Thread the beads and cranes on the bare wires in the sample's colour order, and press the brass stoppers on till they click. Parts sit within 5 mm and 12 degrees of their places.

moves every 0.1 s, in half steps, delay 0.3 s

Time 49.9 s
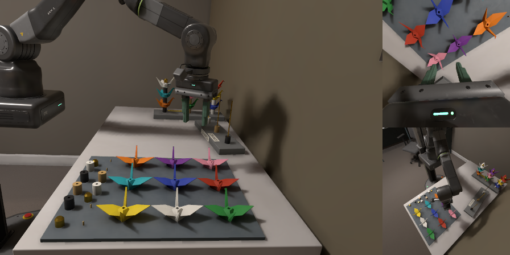C517 R506555436505599509412500548049e432449470

R466524442510560485500
R468526442508562483500
R471526445506556483500
R471528451504548485500
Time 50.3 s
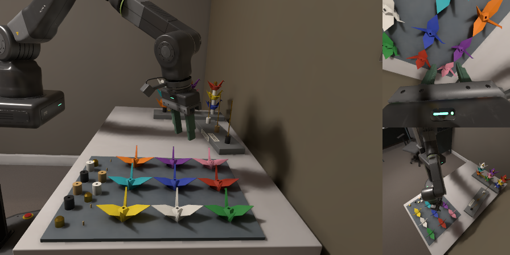C517 R499561424520597514442500582049e427448460

R476528459501536490500
R482526472499520494500
R490520485500508498500
R495514495
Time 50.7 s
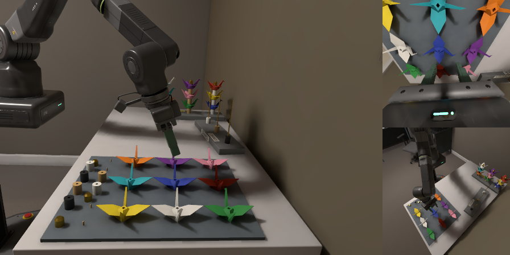C517 R493567412536593507481499598049e423447453

R496508499
hold
hold
hold
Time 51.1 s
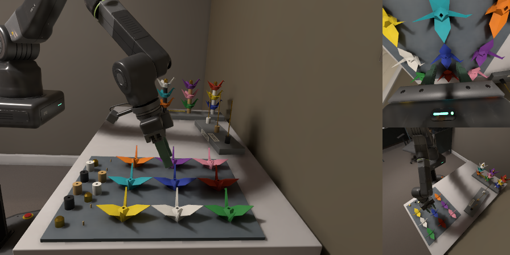C517 R491572407538592504490500600049e423449450

hold
hold
R499496504
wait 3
R498506502
